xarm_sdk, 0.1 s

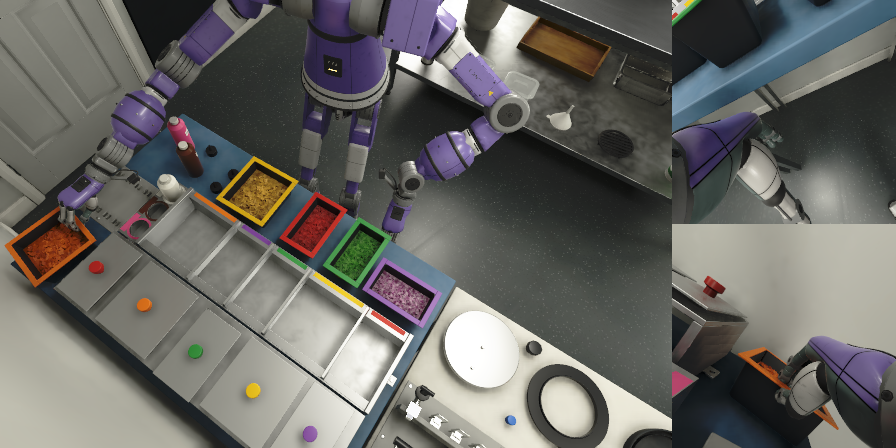R 642 -513 914, 53 -16 -83, 79 -24 56, 0, tips 17 43 121, 22 55 124, 6 52 124, -10 41 58. L 273 279 750, -25 0 -97, -97 1 25, 96, tips 15 12 123, 21 -106 124, 4 -106 125, -13 -107 122. Base. Camera 882 268 1894, -43 -12 -89, -32 95 3
right.set_servo_cartesian([642.4, -513.0, 913.7, 146.0, 0.1, 73.1])
right.set_gripper_position(0)
right.move_thumb(16.8, 43.2, 120.7)
right.move_index(22.5, 55.5, 123.6)
right.move_middle(5.8, 52.4, 123.9)
right.move_ring(-10.3, 41.2, 57.7)
left.set_servo_cartesian([273.4, 278.9, 750.1, 165.7, -0.1, -90.3])
left.set_gripper_position(850)
left.move_thumb(15.1, 12.0, 123.1)
left.move_index(21.1, -105.7, 124.2)
left.move_middle(4.0, -106.2, 125.3)
left.move_ring(-12.5, -106.9, 121.5)
base.move(0.0, 0.0, 0.0)

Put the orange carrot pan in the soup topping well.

right.set_servo_cartesian([642.4, -513.0, 949.7, 146.0, -0.1, 73.0])
right.move_thumb(22.8, 85.1, 88.7)
right.move_index(18.5, 29.4, 108.5)
right.move_middle(3.6, 25.2, 104.0)
right.move_ring(-10.3, 42.1, 56.0)
left.set_servo_cartesian([273.2, 278.9, 750.3, 165.7, -0.1, -90.3])
base.move(0.0, 0.1, 0.0)
